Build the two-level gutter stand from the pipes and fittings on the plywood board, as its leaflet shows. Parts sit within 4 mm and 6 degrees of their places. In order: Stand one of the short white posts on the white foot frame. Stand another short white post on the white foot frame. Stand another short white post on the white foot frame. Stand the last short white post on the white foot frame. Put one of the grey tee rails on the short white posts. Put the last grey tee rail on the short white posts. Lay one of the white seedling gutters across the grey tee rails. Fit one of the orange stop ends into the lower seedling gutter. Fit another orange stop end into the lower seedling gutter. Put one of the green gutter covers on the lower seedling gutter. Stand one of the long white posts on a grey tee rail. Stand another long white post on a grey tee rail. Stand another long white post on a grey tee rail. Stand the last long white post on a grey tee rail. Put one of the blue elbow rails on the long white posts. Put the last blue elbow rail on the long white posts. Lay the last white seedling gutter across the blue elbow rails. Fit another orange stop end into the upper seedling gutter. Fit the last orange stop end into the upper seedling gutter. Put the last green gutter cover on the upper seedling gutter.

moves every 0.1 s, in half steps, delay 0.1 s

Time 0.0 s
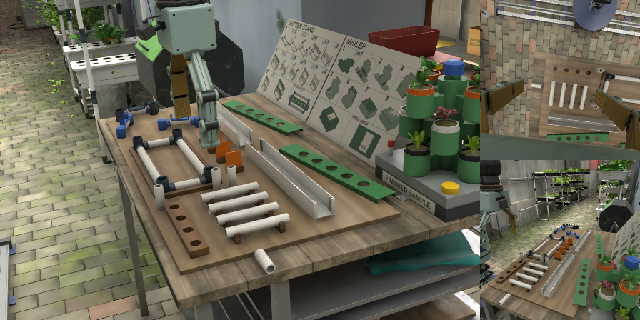C523 R471597507500600500466500594176e373446512

hold
R496498504
R491494511
R481502526
R470518541500500500460
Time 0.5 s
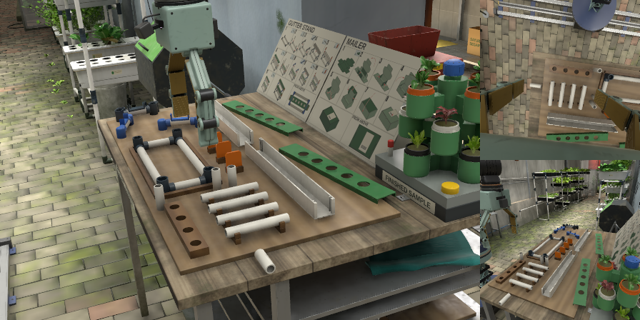C523 R470596509500600500466500594176e373445512

R460536557500500500460
R453546565500500500460
R449554570500500500460
R451558567500500500460
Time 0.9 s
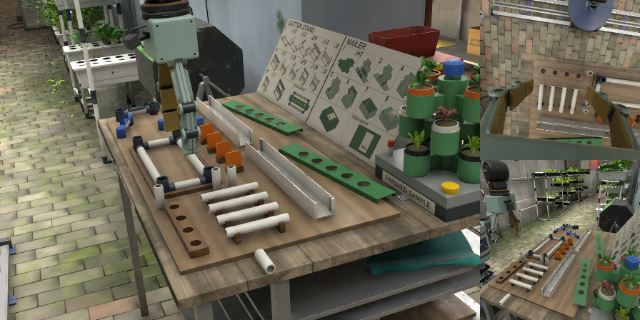C523 R461604521501600499466501594135e370443518

R451558565502500502460
R451560565502500502460
R454560563502500502460
R458560559502500502460
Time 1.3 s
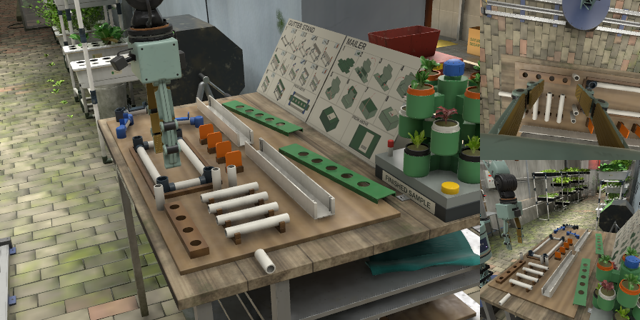C523 R450617535500600499466501594081e371444526

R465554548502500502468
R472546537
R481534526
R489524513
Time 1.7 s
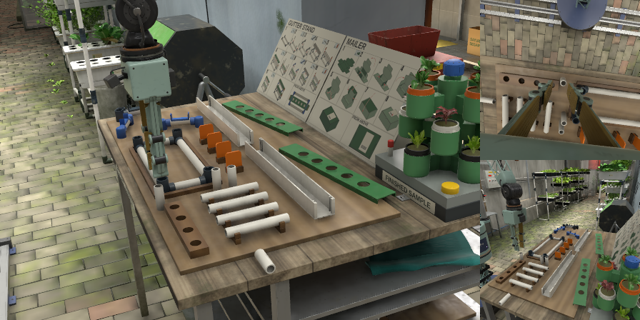C523 R443628545500600498466501594041e375447533

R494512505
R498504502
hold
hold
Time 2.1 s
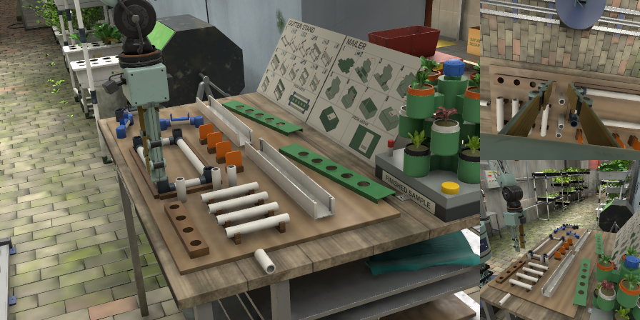C523 R442630546500600499466501594041e376449534

hold
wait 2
R509500505
R519500512
R535504523
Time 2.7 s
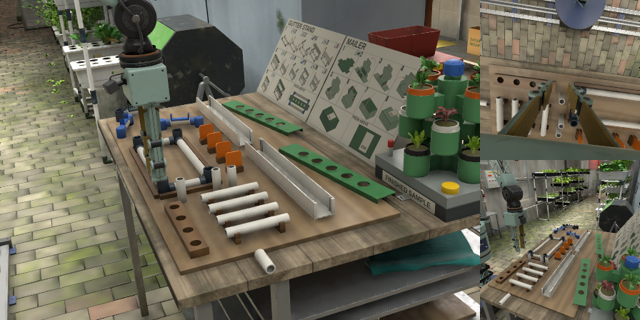C523 R443630546500600500466500594041e377449534

R545506529
R547516529
R539526524
R522540514
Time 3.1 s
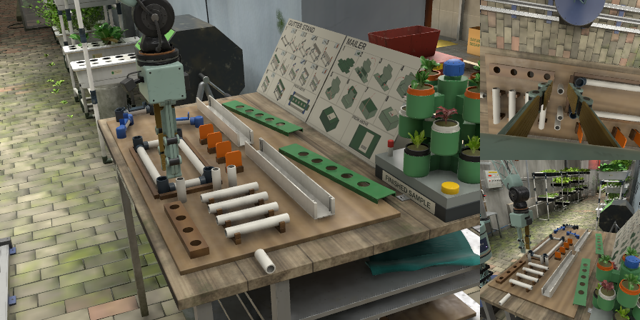C523 R451632552499600499466500594041e382453537

R509548505
R500544500
R498534500
R500524500
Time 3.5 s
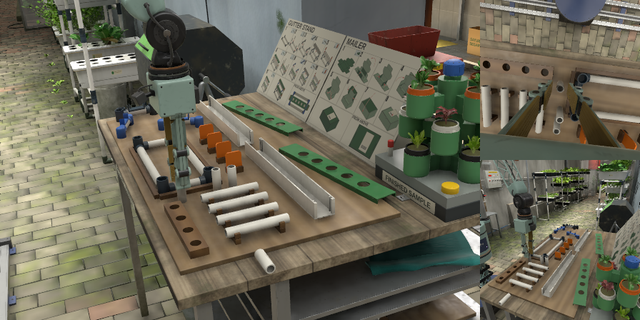C523 R454641554499600499466500594041e389460540

R500516500
R500508500
hold
hold
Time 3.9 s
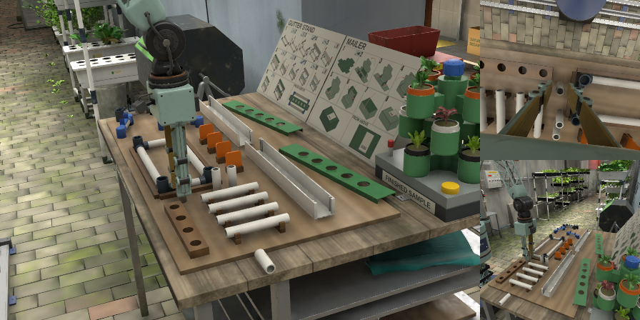C523 R454645554499600499466500594041e391462540

R500500500500500500460
R500500500500500500460
R500500500500500500460
R500500500500500500463
hold
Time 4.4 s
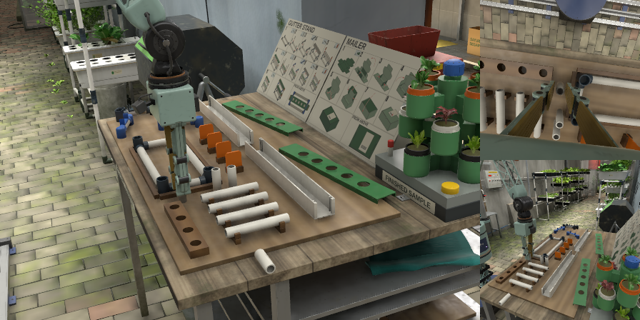C523 R454645554500600499466500594023e391462540

hold
R500498500
R500488500
R500474502
R497458512
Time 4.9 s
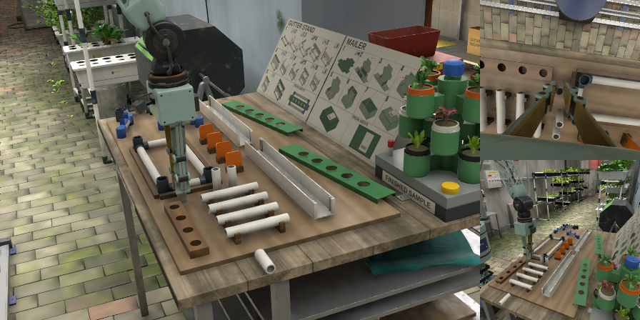C523 R454644554500600499466500594020e390461540

R497450530
R494450559
R491458585
R489468602
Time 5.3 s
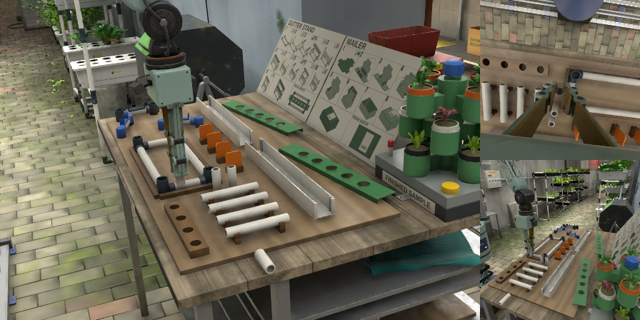C523 R453634560500600500466500594020e384456542

R489474608
R489480608
R487484608
R487486608
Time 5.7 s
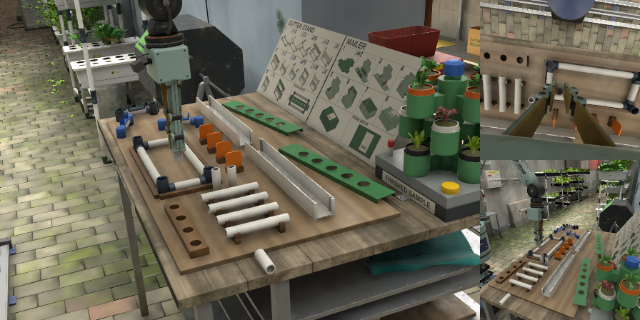C523 R451628582500600498466502594020e378455555

R487488610
R489492610
R489494610
R489496610
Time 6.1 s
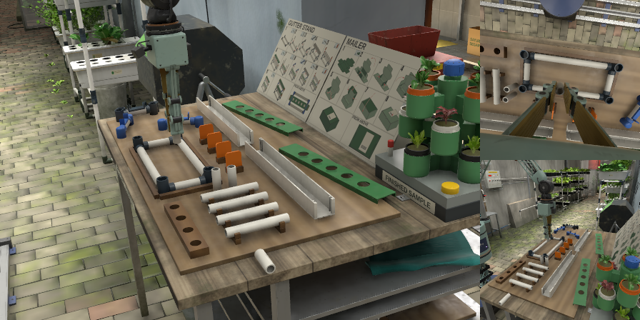C523 R448625605500600498466502594020e375457567

R487498608
R489500610
R489502608
R491506602
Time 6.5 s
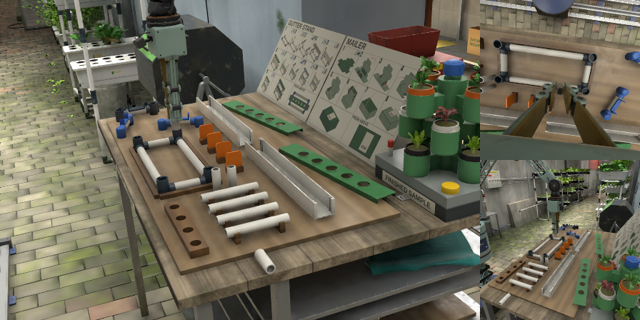C523 R445624628499600498466502594020e373461580

R489512590
R493520567
R497526545
R498526520
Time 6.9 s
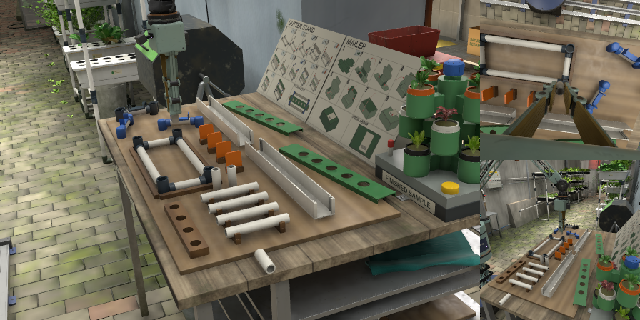C523 R443626647499600498466502594020e373467591

R500522504
R502512498
hold
hold
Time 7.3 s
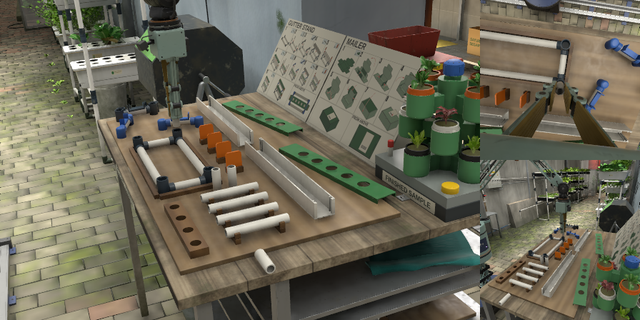C523 R443631650500600499466500594020e374470593

hold
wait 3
R498502500
R498508500
R498512500
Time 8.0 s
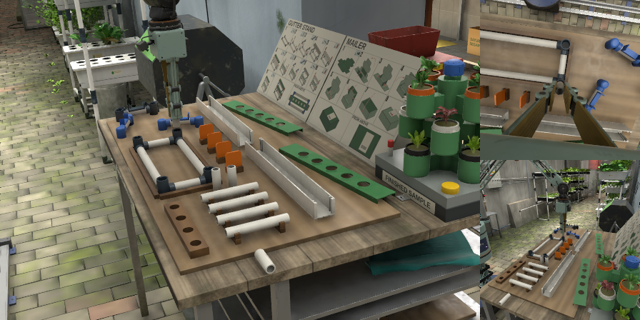C523 R443631650500600500466500594020e374470593

R500512500
R500510500
R500510500
R500510500
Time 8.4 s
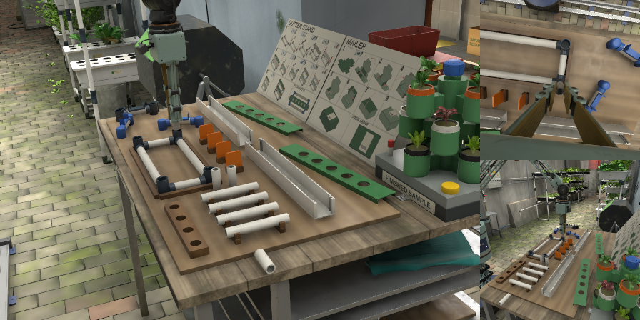C523 R442633650500600499466500594020e375471593

R500510500
R500510500
R500510500
R500510500
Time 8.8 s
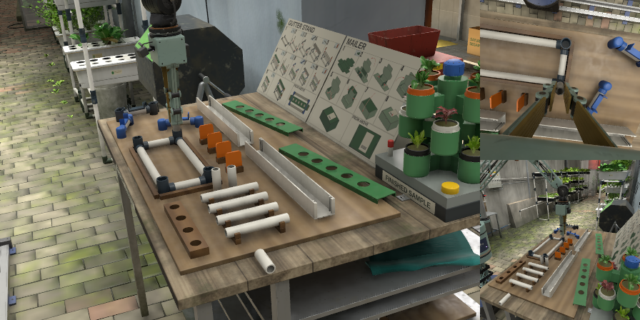C523 R442635650500600499466500594020e375472594

R500510500
R500510500
R500506500
R500504500
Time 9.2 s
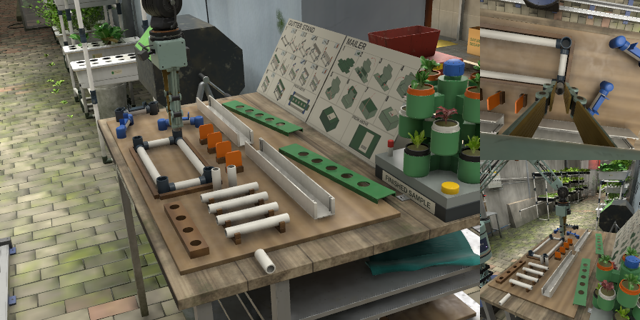C523 R442638650499600499466500594020e376473595

hold
hold
R500500500500500500521
hold
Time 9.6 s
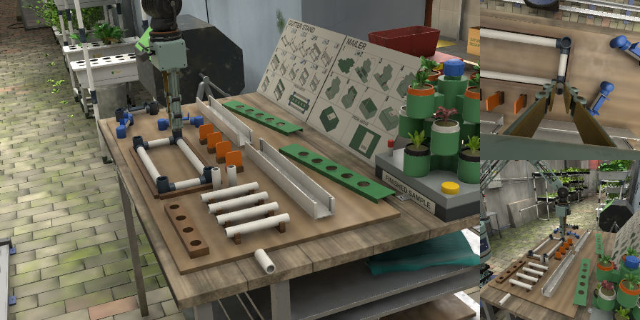C523 R442638650500600499466500594020e376473595

hold
hold
hold
R500492500
R500480500
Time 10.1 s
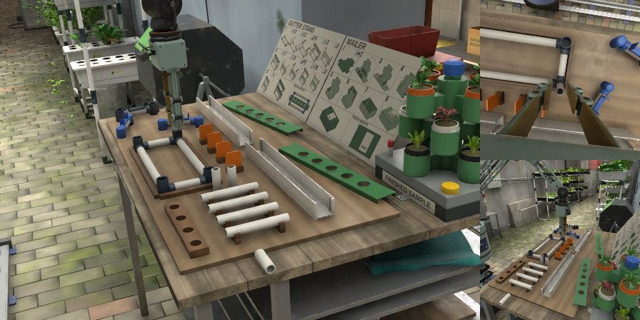C523 R442638650500600499466500594041e376473595

R500464500
R500450500
R505452487
R513464468
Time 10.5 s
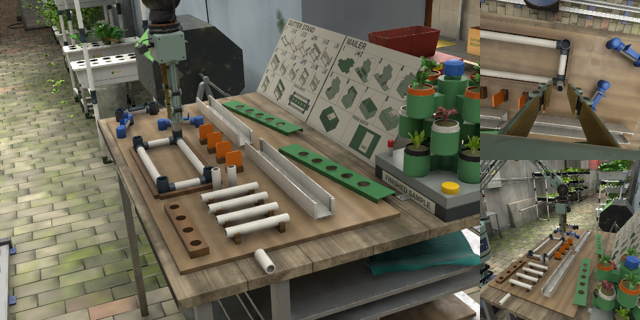C523 R442631650500600500466500594041e374470593

R522480441
R530486418500500502489
R536490404
R538494400
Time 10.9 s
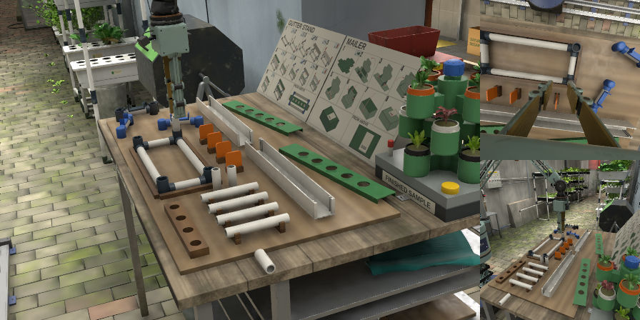C523 R447626639500600500466500594040e374465585

R536498400
R536500398
R538500400
R538502400
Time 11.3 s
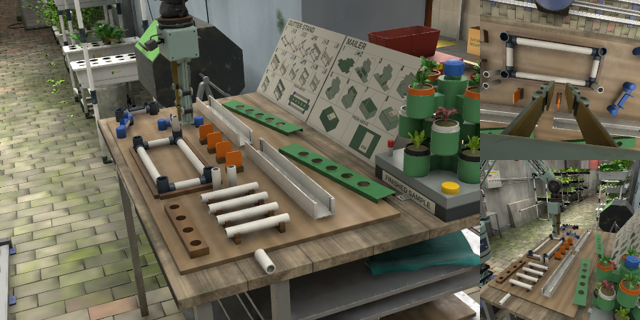C523 R455625618499600501466499594030e379462572

R538504400
R538506400498500498500
R538508398
R536508398
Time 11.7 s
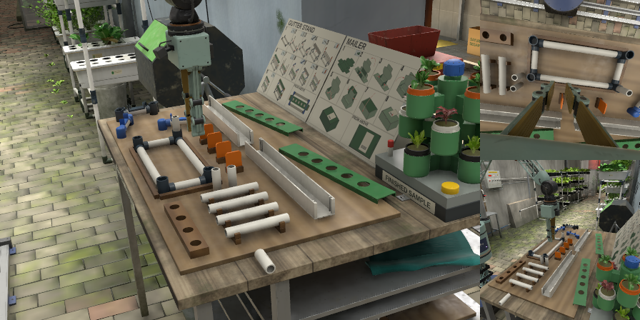C523 R463625596499600501466499594030e384461560

R536510402
R534512406
R530512418
R523512433
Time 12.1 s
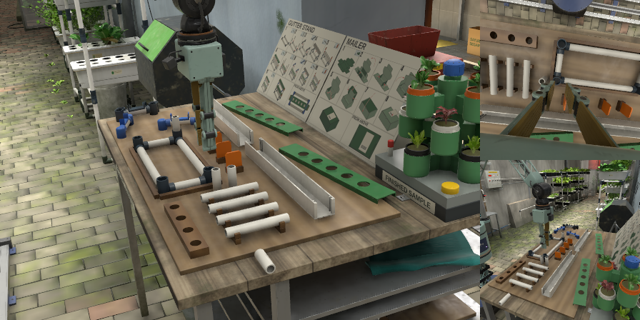C523 R471627575499600501466498594030e389462549

R517512454
R511512473
R505508489
hold
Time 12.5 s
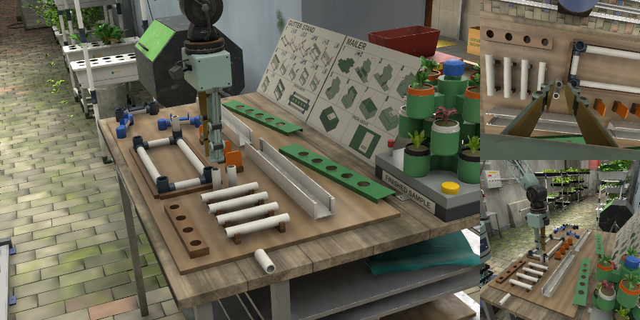C523 R475630564499600501466499594030e393464543

hold
hold
hold
hold
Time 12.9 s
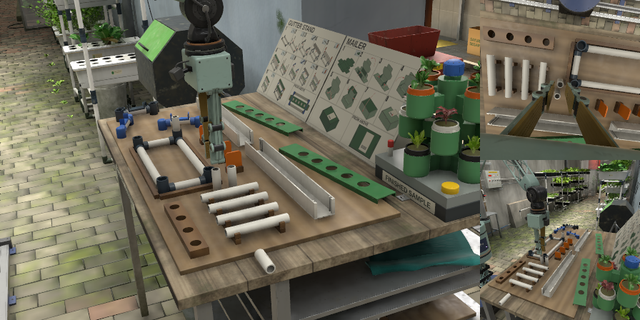C523 R475630564500600500466500594030e393464543

hold
R500512500
R500524500
R500542500
R500548500
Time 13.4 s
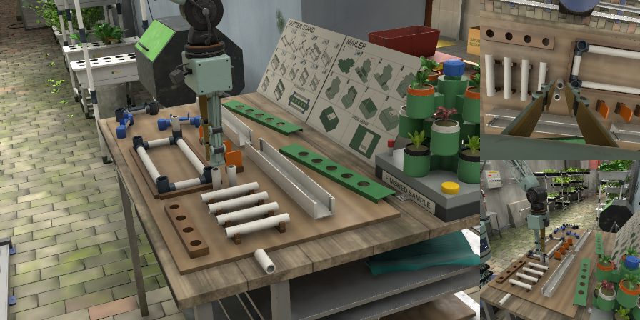C523 R475633564500600500466500594030e394465544

R500548500
R500540500
R500526500
R500516500
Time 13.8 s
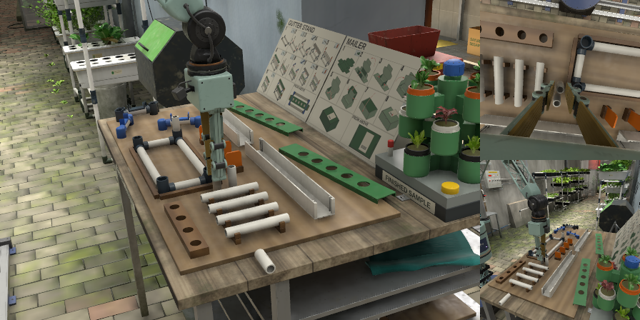C523 R475643564499600500466500594030e399470545

R500508500
hold
hold
R500502500498500500470
